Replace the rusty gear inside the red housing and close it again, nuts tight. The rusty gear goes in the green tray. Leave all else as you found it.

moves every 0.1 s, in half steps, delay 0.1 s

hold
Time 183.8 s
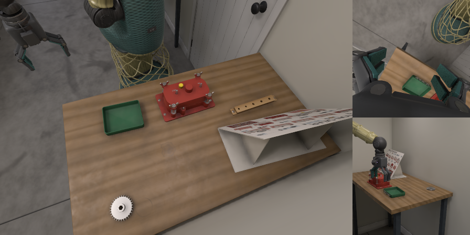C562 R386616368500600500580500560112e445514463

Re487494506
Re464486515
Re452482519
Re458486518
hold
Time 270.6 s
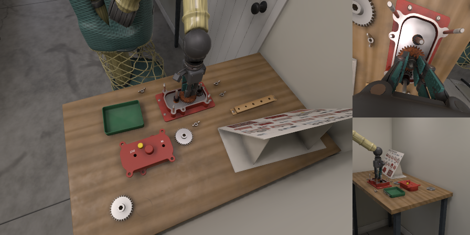C562 R516646362500600500464500593023e498526462

R500482500e469484494
R502464502
R502440502
R503428504
R508438517e491490538
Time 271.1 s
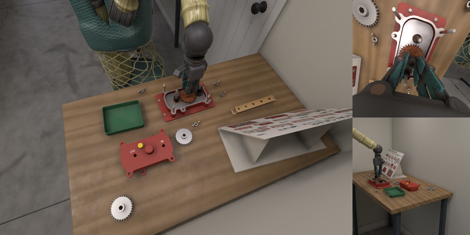C562 R516639362500600500464500593023e490522462

R519458536e501496548
R537480562e508500561
R548492582e512502573
R555498595e513504581
R556500599e511508581
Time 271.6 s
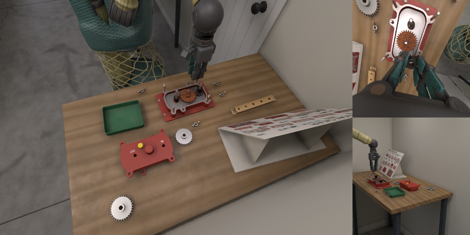C562 R523630374500600500464500593023e490521477

R553508594e510510575
R548524584e512514561
R537554564e507508523
R526582545e513508494
R518598530e528514480
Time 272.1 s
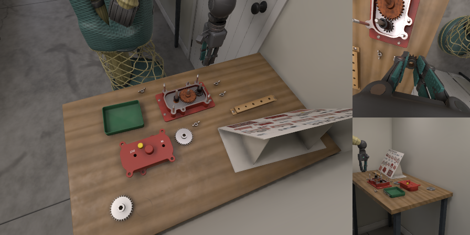C562 R536636397499600499464500593023e493524495

R513600522e535518477
R506580513e531516474
R501556504e521510477
R498530502e510504484
R498514500500500498521e505502493
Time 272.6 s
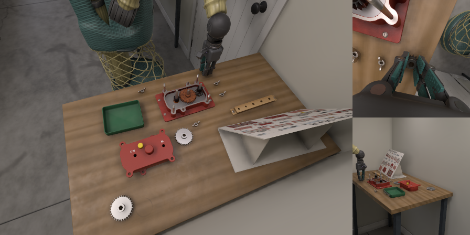C562 R539659402500600500464500593023e502528488

hold
R500498500500500500500
hold
hold
hold
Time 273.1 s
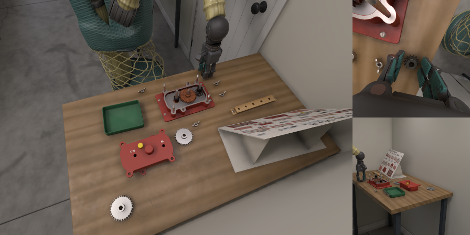C562 R539660402500600500464500593044e502528488

R498488500
R498472500
R497446496
R495426491
R490414483e467484523
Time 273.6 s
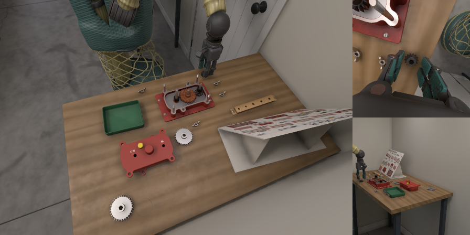C562 R539654402500600500464500593044e499526490

R485412476e470484516
R478430461e475484493
R468452444e482486468
R458480427e488490445
R452494416e490492431
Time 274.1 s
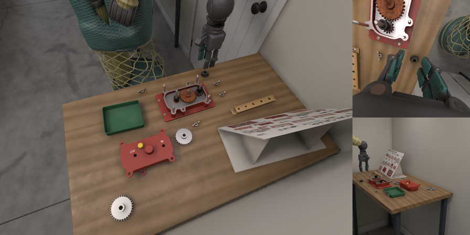C562 R534634393500600500464500593044e491522490

R448502412e492494424
R450504414e492496424
R453504420e492498430
R458504429
R469502448
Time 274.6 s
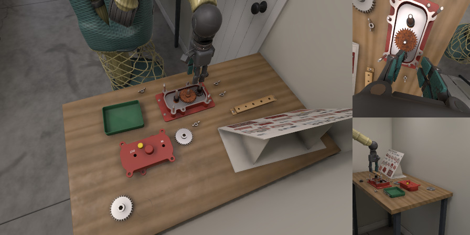C562 R521634370500600501464499593044e488520470

R480500468
R492498487
hold
hold
hold
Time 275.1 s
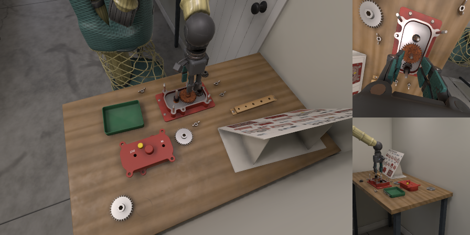C562 R516634362500600500464500593044e486520463

hold
R500508500
R500520500
R498540500e514510486
R498554500
R498556500
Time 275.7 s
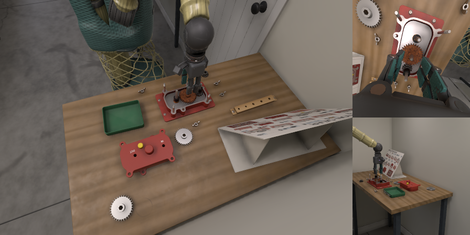C562 R516639362500600500464500593044e488521461

R498550500
R498536502
R500524502
hold
hold
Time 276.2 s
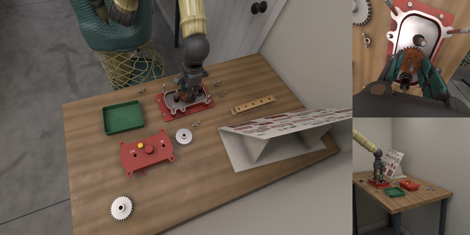C562 R516651362500600500464500593044e490523455

R498500502500500500460
R498500502500500500460
R500500500500500500460
hold
hold
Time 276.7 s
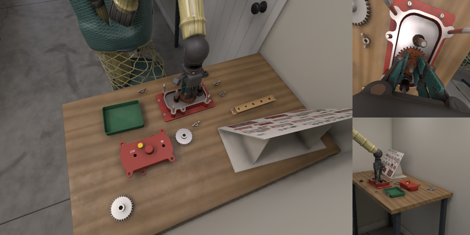C562 R515651362500600500464500593023e490523455

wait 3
R500486500e504500512
R500470500
R500446502
R500428502
R498420500e485484534
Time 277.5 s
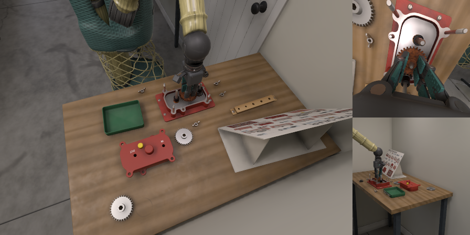C562 R515646362500600500464500593023e489522458

R494426499
R479448493
R457468484
R430486473500500500500e487496492
R411494468e501502490
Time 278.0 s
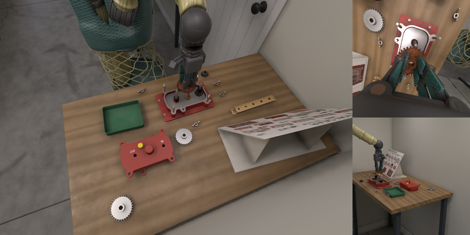C562 R511630360500600500464500593023e483518463

R405498467e506506485
R400498465e505506479
R400504465e494502469
R402510465e503508463
R405524467e500510456
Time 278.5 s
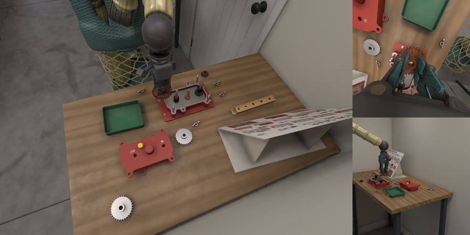C562 R485630351501600500464500593023e482519457

R411540468e488508445
R413548470e502516439
R413550472e499518437
R422550472e481514438
R430544475e488516443
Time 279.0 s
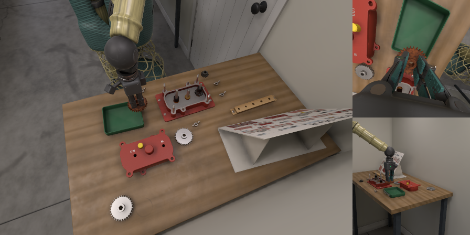C562 R459643341501600500464500593023e479522439

R447530483e512522458
R470516490e515516474
R487506496
hold
hold
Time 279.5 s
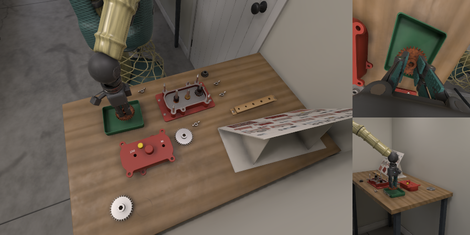C562 R449649337500600500464500593023e480525432

hold
hold
hold
R500510502
R500526502
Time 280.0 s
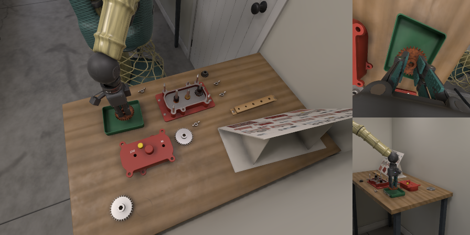C562 R449650337500600500464500593023e480525432

R498542502
R498544502e500514474
R500528502e504512483
R502512502500500500521e501504492
R500502502
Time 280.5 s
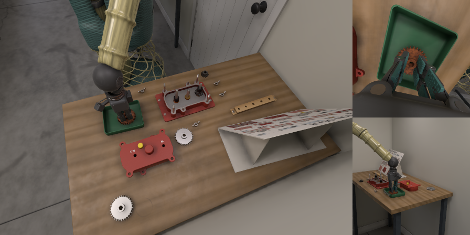C562 R449659337500600500464500593026e480528426

hold
hold
hold
hold
R500484500
R500468498
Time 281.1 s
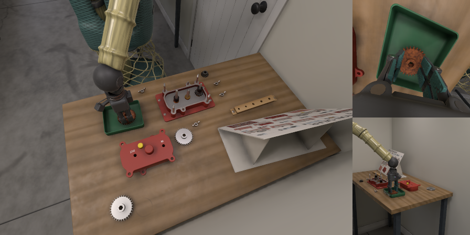C562 R449659337500600500464500593044e479528427

R502452482498498500500
R504446459e504502499
R507450430500496500500e503514475
R510458408502494502500e495522452
R508470394500494500500e487530433
